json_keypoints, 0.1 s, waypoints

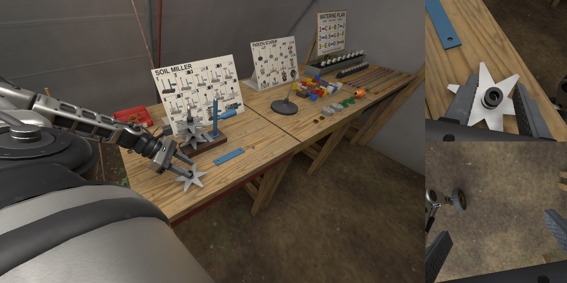R 160 -553 1091, 0 0 -100, 0 -100 0, 110. L 296 345 861, 47 -61 -64, -80 -61 0, 42. Base. Head 43 43. Camera 101 56 1299, 54 50 -68, 68 -74 0
{"right": {"points": [160.1, -553.3, 1210.7, 160.1, -488.3, 1090.7, 160.1, -618.3, 1090.7]}, "left": {"points": [240.1, 418.5, 938.0, 271.6, 326.8, 860.9, 320.6, 364.2, 861.0]}, "base": [0.0, 0.0, 0.000], "head": [0.742, 0.748]}

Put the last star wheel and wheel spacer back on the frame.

{"right": {"points": [159.3, -554.0, 1209.7, 159.3, -489.0, 1089.7, 159.3, -619.0, 1089.7]}, "left": {"points": [240.4, 418.9, 929.8, 271.5, 326.9, 852.9, 320.7, 364.1, 853.0]}, "head": [0.740, 0.748]}
